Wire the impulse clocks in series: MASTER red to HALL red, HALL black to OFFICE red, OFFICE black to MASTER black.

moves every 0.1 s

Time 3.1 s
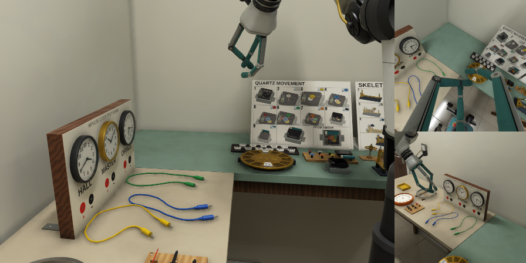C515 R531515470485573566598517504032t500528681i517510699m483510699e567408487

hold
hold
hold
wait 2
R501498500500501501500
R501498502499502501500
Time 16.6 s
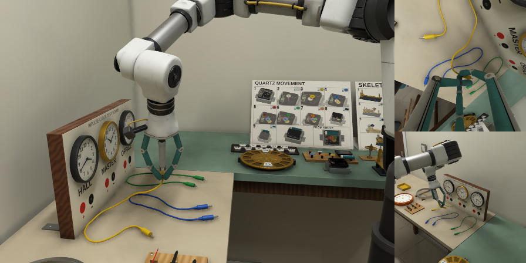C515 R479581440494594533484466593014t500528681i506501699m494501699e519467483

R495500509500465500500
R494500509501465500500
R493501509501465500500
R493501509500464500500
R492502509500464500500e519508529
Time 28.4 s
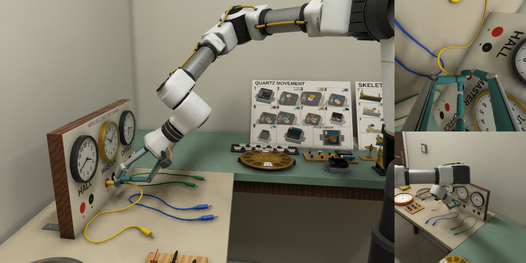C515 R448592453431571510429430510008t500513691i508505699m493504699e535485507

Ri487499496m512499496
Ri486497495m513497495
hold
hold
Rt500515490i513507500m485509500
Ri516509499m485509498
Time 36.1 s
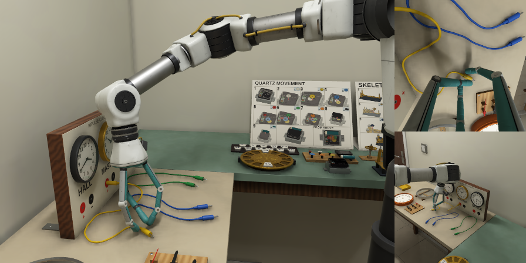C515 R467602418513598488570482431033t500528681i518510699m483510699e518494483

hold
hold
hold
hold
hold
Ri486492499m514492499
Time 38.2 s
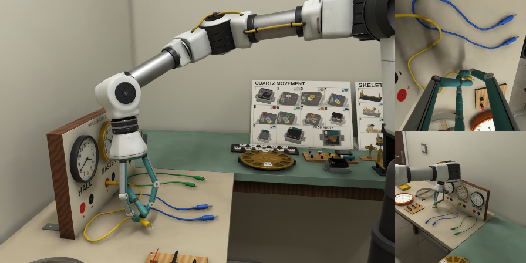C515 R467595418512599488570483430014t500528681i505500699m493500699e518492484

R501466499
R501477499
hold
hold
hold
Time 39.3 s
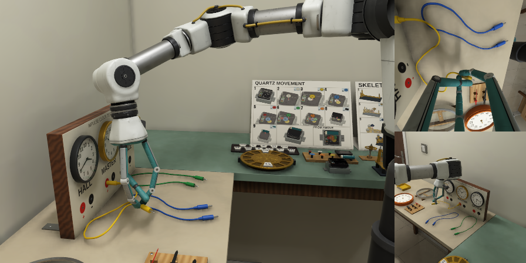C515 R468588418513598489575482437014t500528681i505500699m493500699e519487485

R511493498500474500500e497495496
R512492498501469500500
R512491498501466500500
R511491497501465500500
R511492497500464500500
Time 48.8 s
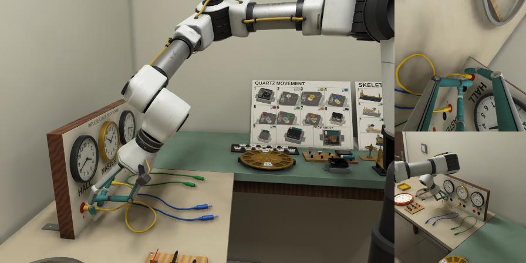C515 R445593419440580509421439512032t500528681i517510699m483510699e515483479

R503503497502500514500e498509496
R502501498501500509500
hold
R501499499
hold
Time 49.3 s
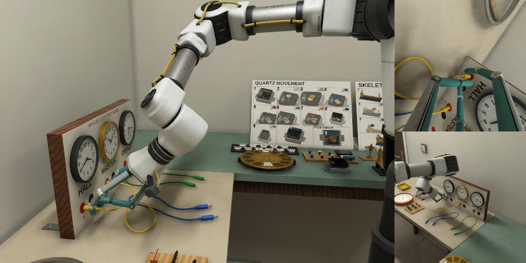C515 R444593418430571510430430511032t500528681i517510699m483510699e515485478

hold
hold
Rt500490507i492496499m507496499
hold
Rt500490506i492496499m507496499
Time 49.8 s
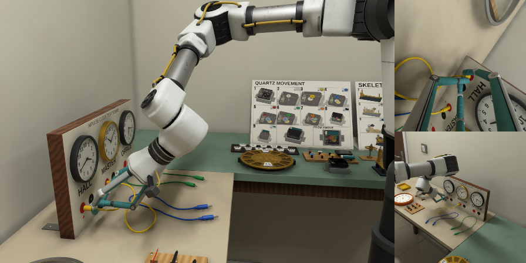C515 R445593418430571510430429511016t500519687i510506698m489506698e515485478

Rt500493504i493496498m507496498
Ri493495498m507496498
Ri492495497m507496498
Ri491495497m508497498
Ri490496496m509498498
Rt500499501i489497496m510498497
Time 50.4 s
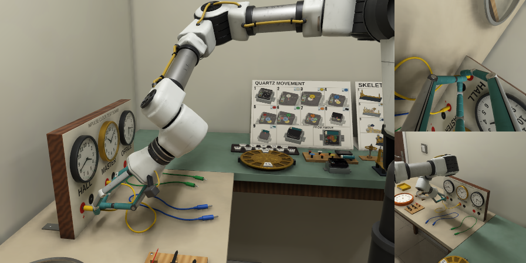C515 R444593418430571510430429511007t500513690i507503698m492503698e515485478

Ri488499496m511498496
Ri487500496m512499496
Ri487501496
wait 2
R498497499i487494496m513493496
R495495500t500499500i482491494m519490493
R492494500i476489491m525488490
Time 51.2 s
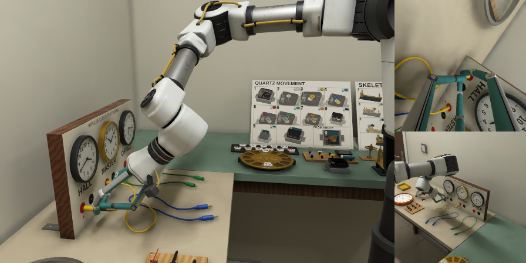C515 R444593418430571510430430510004t500511692i507501699m493501699e515485478

R490495500t500502499i472490488m528489487
R488495501t500506498i468493485m531492485
R486495502t500510497i466498485m533495485
R485495502
R485494502
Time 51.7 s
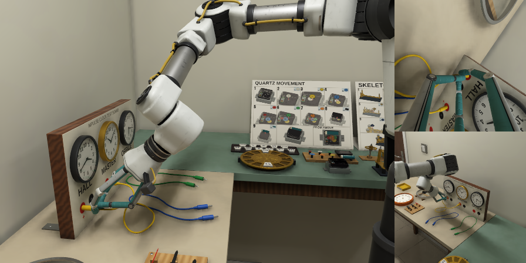C515 R443592418431572510429430510002t500509692i506498699m494499699e515484478

R484494502t500507498i490504495m511502495
Rt500510496i486506492m516503492
Rt500514495i483509492m520505491
Rt500518493i476509489m526505488
Rt500520493i471507489m531504487
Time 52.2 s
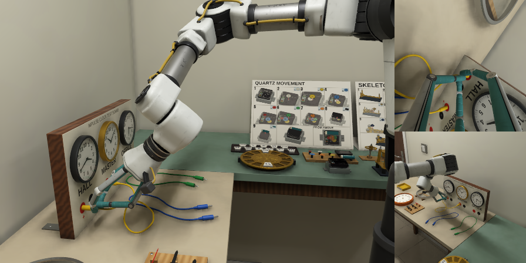C515 R443592418432572510428431510004t500511691i507502697m493502697e515484478

Rt500520492i465505487m536502485
hold
R481492503
R479492503t500499499i489493498m512493497
R478492503t500499498i483489496m517489495
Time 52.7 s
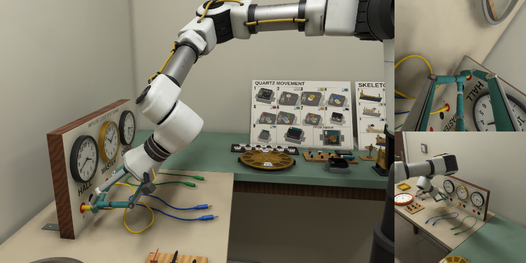C515 R443591418431572510429431511002t500508692i507500698m493500698e515484478

R478494503t500500497i479488494m522488492
Rt500510495i472494490m529494488
Rt500519494i468502486m533501486
Rt500516498i468508487m534506486
hold
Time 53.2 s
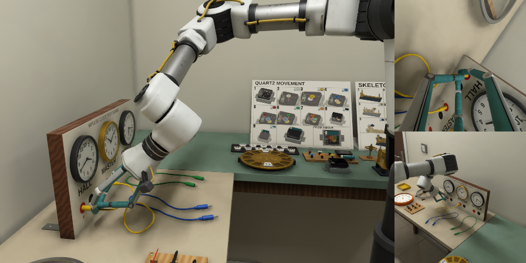C515 R442591418432572510428431511001t500507692i506497699m494498699e515484477

hold
Rt500510497i489505494m511504495
Rt500514495i487508493m516506492
R485497502t500518493i484511492m519508491
R489498501t500520493i477510490m525508489
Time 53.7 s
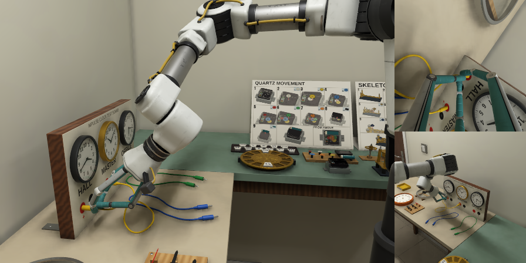C515 R443592418432572510428431511005t500511691i507503697m493503697e515484477

R494498501t500519493i471508488m531506487
R498498500t500518493i466503487m535502486
R500497500
R502497499t500495500i491490499m509490498
R504497499t500484506i486487498m514487497
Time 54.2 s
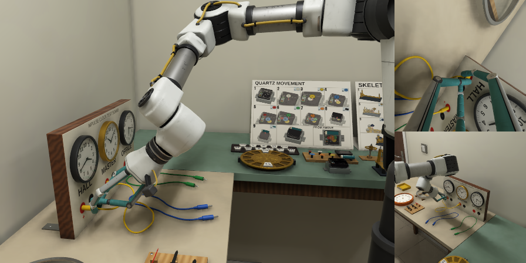C515 R443593418431571510429430510015t500526686i506505697m493505698e515485478

Ri485485497m517485495
Ri478487492m523487491
Ri477493488m524492488
Ri489503494m511502495
Ri494507497m505506498
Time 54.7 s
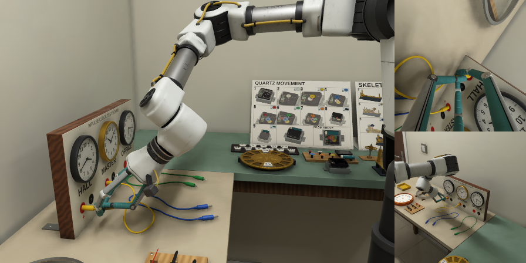C515 R444593418430571510430430511005t500512691i504494698m497495697e515485478

Ri496507498m503506499
Ri495505498m503504499
Rt500515490i513513502m487513502
hold
Ri514513502m485512502
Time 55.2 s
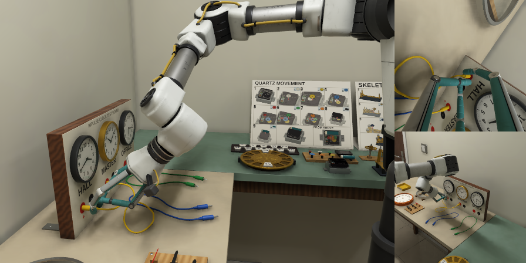C515 R444592418430571510430429511024t500525683i513507699m487507699e515485478

Ri506505501m495504501
Ri501501500m499500500
Ri499499500
Ri498498500m501499500
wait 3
R509493499
R518486498500501499500
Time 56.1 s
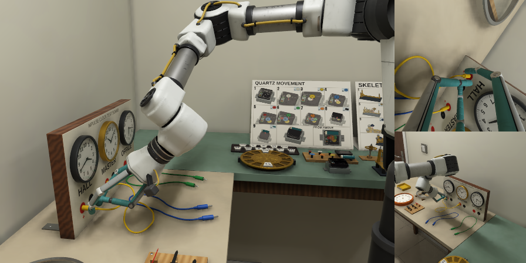C515 R445592418430571510430430511032t500528681i517510700m482510700e515485478

R533476499499506494500
R544470502498511488500
R548470506496516482500
R546474509494521477500
R539481509492526477500e507488512
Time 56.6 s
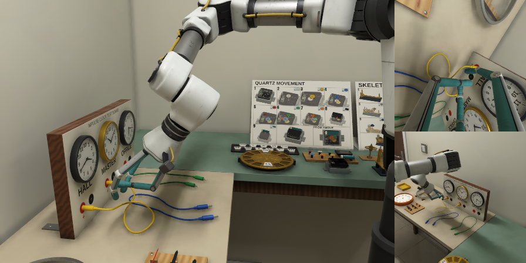C515 R460583420444581517422442524032t500528681i517510700m482510700e517478483

R532486508491531479500e504495507
R527491508491534483500e503502506
R525493509491536486500
R525496511493537490500
R526499513494538494500
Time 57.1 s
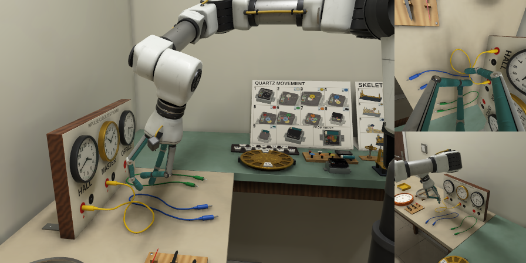C515 R474581425474594523432465564032t500528681i517510700m482510700e519478485

R525500513497539497500
R525501513498539498500
R524502512499539499500e502505504
R523502512500539500500e503506506
R523504513501539500500e503509505
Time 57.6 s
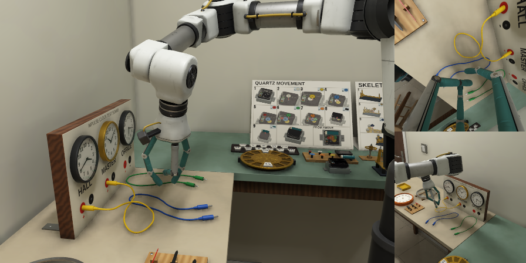C515 R484582430491595529473470592032t500528681i517510700m482510700e520481487

R521504513501539500500e505510509
R520505513501540500500e505511508
R519506512501540500500e506510510
R517506511502539499500
R515506510504538499500
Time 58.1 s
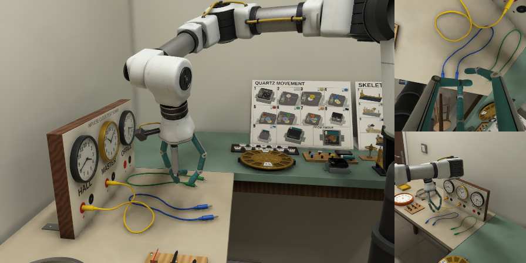C515 R493584436508595530524469592032t500528681i517510700m482510700e521484490

R513506509505538498500
R512506508506538497500
R510507508506538495500
R508507508506538494500
R507508507506538494500
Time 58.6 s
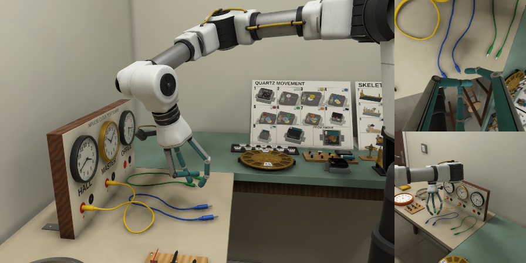C515 R499587439528592528565461565032t500528681i517510700m482510700e522490491

R505507507505537495500
R504507506503535495500
R502506505502531497500
R502504504501525498500
R501502502501518499500
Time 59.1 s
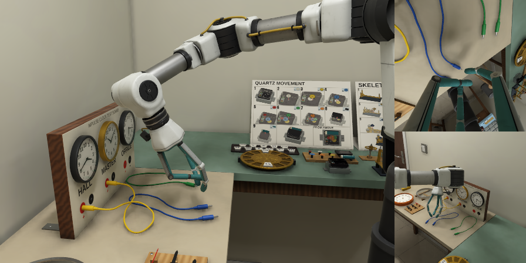C515 R501589441544589515584454528032t500528681i517510700m482510700e524495494

hold
hold
hold
hold
R499506499
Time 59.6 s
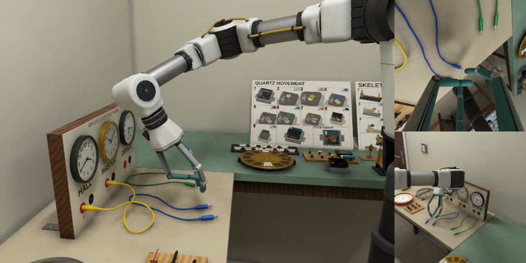C515 R501590441546588511586453520032t500528681i517510700m482510700e525495495

R496513498
R494523497500501500500
R493528497
R495529497
R497526498
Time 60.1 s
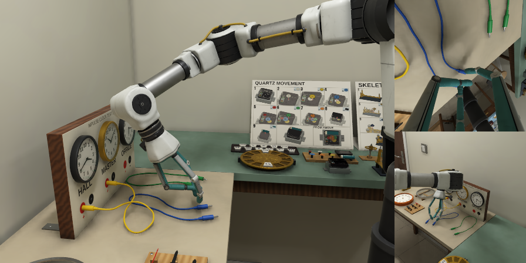C515 R499598441546588511586453520032t500528681i517510700m482510700e524500491

R499519499
R500513499
hold
hold
hold
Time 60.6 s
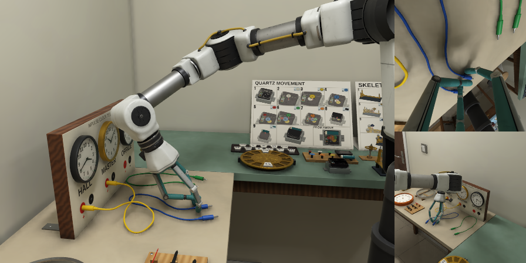C515 R498604441546588511586453520032t500528681i517510700m482510700e523503490

hold
Ri489493500m510494500
Ri486492498m515492498
Ri486492498m514492498
Ri484489495m516490495
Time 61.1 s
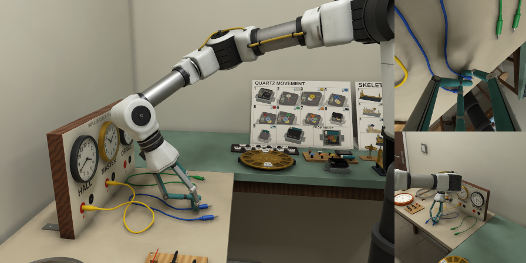C515 R498603441546588511586453520018t500528681i508505700m492505700e523503490

Ri483489494m517489494
Ri481488492m518489493
Ri479488490m520489491
Ri478490490m522490490
Ri477492490m523493490
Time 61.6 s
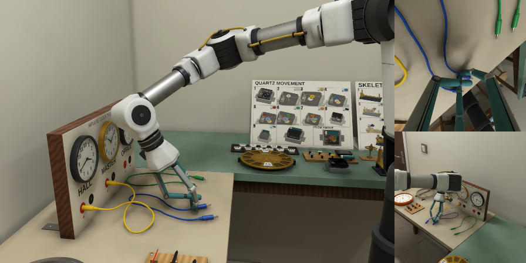C515 R498603441546588511586453520014t500528681i507501699m494501699e523503490

Ri476495490m524495490
Ri475496490m525497490
Ri474498489m526498489
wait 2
R502496499e500495501
R502488499
R501474499
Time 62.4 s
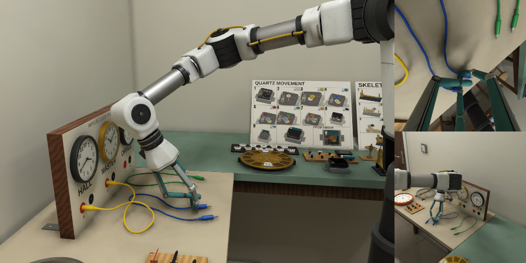C515 R498602441546588511586453520015t500528681i506503699m494503699e523502490

R501462499
R501460499
R501466499
R501478499
R501488499
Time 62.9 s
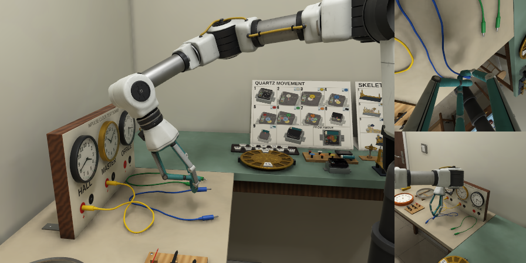C515 R498590441545589510586454520015t500528681i506503699m494503699e524495493

hold
hold
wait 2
R501498498500498500500
R501497497500494500500
R500496494500487500500
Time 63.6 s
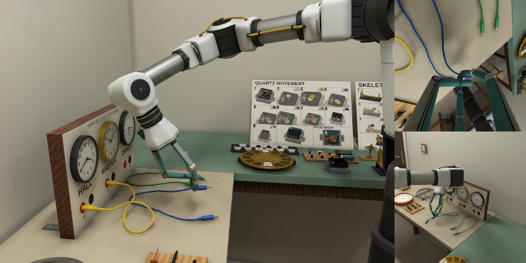C515 R498589441545588511586453522015t500528681i506503699m494503699e524495493

R500494492500480500500
R499493489500473500500
R499491487500468500500
R499491487501465500500
R498491487501464500500
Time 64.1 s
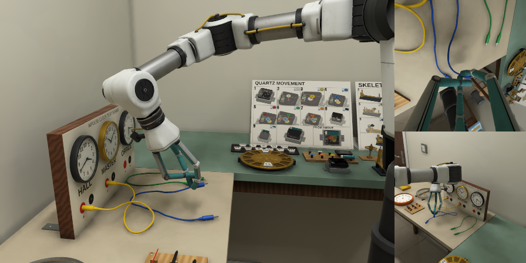C515 R497587438539588526573453550015t500528681i506503699m494503699e519492486

R497492487500464500500
R496492488500464500500
R496493488500464500500
R496493488500464501500e493484487
R495493488500464500500
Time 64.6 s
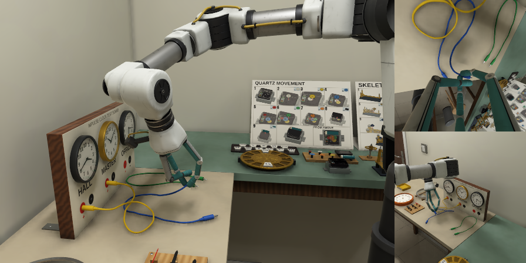C515 R494584435521588542540453579015t500528681i506503699m494503699e515488479

R494493489500464500500
R493494490501464500500
R493495491501464500500
R492496491501464500500
R491496492501464500500
